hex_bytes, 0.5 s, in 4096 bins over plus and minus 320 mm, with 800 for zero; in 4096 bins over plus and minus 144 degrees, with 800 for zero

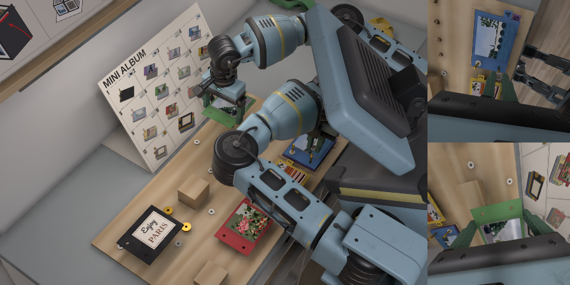R 26 1107 1053, 0 100 1, -82 0 57, 99. L 271 1133 951, -2 100 0, 82 2 -58, 14. Base. Camera 1224, 0 76 65, 100 0 0

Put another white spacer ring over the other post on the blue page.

80080080080080080021B7F68078E3800800807E82800800800
